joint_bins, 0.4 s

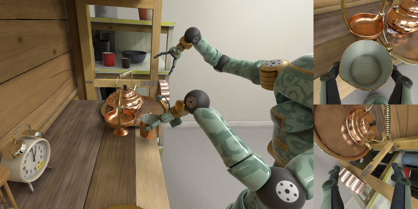R joints 68 75 -35 108 67 -88 50, 434 -365 195, 64 -14 -75, 67 -38 64, 83, tips 0 -50 96, 0 49 97. L joints 59 11 -49 95 -148 74 -66, 510 -61 73, 63 -43 -64, -56 -83 0, 62, tips 0 37 97, 0 -35 97. Torso joints 400. Camera 564 417 369, -13 -90 -43, -99 12 6

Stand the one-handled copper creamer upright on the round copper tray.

128 128 128 128 128 128 128 255 128 128 128 128 128 128 128 126 126 139 125 138 137 144 128 128 128 128 128 128 128
